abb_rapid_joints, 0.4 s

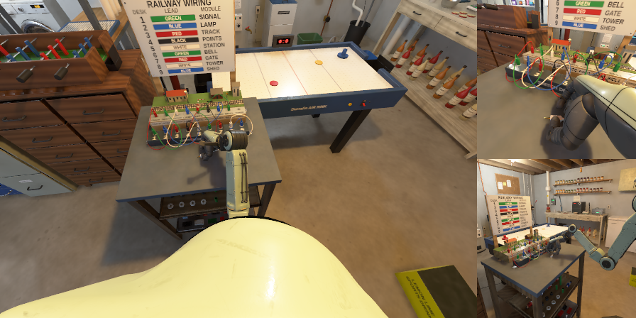R joints -14 14 115 29 -91 12, 552 275 22, -20 45 -87, 92 40 0, 11, tips 22 35 129, 23 77 131, 8 52 90, -14 48 80. Torso joints 548. Base. Camera 101 15 668, 57 12 -81, 20 -98 0
MoveAbsJ [-14.4,14.2,114.7,29.3,-91.5,11.8], vmax, fine, tool0;
g_MoveTo 10.6;
Set_thumb [22.3,35.1,128.8];
Set_index [23.3,77.5,130.5];
Set_middle [7.9,52.1,89.7];
Set_ring [-13.5,48.3,79.7];
Set_torso [548.1];
Set_base [0.0,0.0,0.0];

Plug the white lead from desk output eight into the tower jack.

MoveAbsJ [-13.4,15.3,108.2,35.6,-91.3,1.8], vmax, fine, tool0;
Set_thumb [22.9,34.4,128.8];
Set_index [23.1,77.4,130.0];
Set_middle [7.9,52.1,89.9];
Set_ring [-13.5,48.3,79.8];
Set_base [-0.1,0.0,0.0];
